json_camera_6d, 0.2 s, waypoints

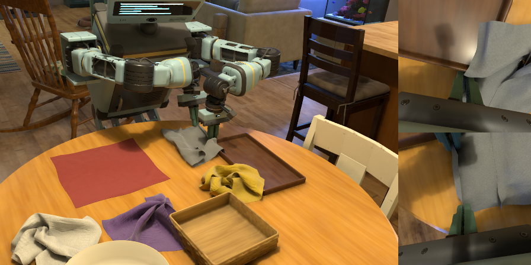R -14 -39 1569, 13 98 18, -86 20 -47, 2. L 50 24 1470, -5 89 46, -87 19 -46, 8. Base. Camera 717, 5 -88 -47
{"right": {"position": [-0.014, -0.039, 1.569], "rotation": [0.489, 0.092, -0.867, -0.862, 0.200, -0.465], "gripper": 0.002}, "left": {"position": [0.050, 0.024, 1.470], "rotation": [0.499, 0.420, -0.758, -0.865, 0.191, -0.463], "gripper": 0.008}, "base": [0.000, 0.000, 0.000]}

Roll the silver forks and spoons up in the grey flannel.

{"right": {"position": [-0.014, -0.039, 1.569], "rotation": [0.489, 0.093, -0.867, -0.862, 0.200, -0.465], "gripper": 0.004}, "left": {"position": [0.051, 0.027, 1.472], "rotation": [0.499, 0.419, -0.758, -0.865, 0.196, -0.462], "gripper": 0.006}, "base": [0.000, 0.000, 0.000]}
